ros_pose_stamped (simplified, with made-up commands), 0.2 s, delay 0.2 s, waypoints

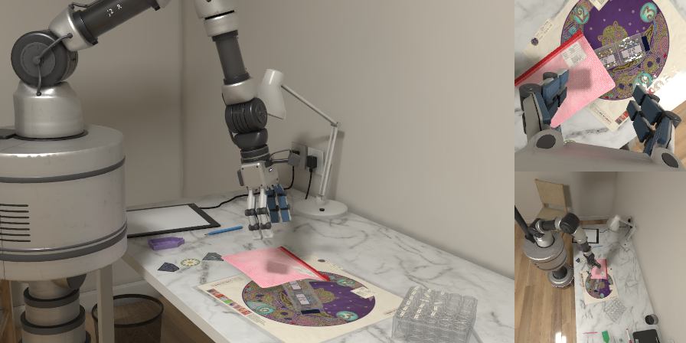R 144 -476 144, 1 -25 -97, -99 15 -5, 101. Camera -1268 -759 631, 95 22 -24, 23 -97 2
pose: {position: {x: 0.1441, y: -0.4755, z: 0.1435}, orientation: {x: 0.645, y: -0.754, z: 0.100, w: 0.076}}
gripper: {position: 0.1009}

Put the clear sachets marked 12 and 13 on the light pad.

pose: {position: {x: 0.1282, y: -0.5144, z: 0.1229}, orientation: {x: 0.483, y: -0.853, z: 0.058, w: 0.189}}
gripper: {position: 0.0985}
